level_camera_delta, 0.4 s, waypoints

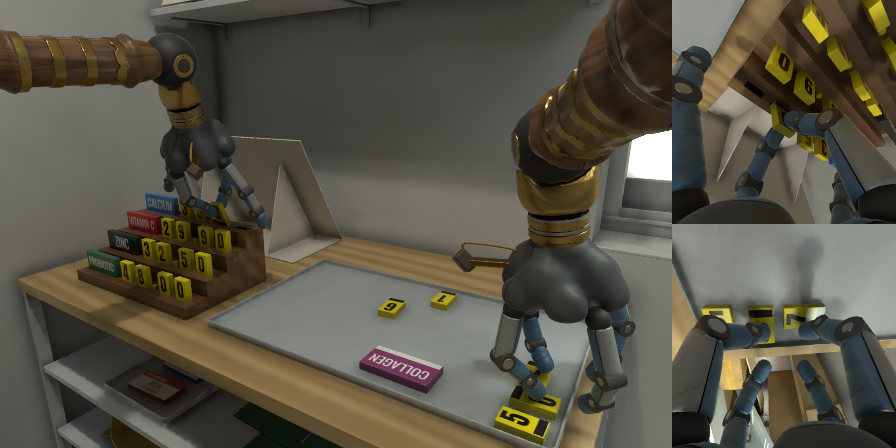R 264 338 487, 16 99 3, 97 -17 18, 56, tips 0 -37 178, 39 0 179, 0 39 179, -38 0 179. L -237 218 892, 7 92 40, -53 37 -76, 7, tips 0 14 179, 116 0 177, 0 -13 179, -129 0 171. Base. Camera 377, -1 28 96, 100 2 0

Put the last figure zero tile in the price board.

R498502508500500499504t500496502i500501500m501499500r501500500 L502500500495500505493t500494497i500500500m500509495r500500500 B500500500
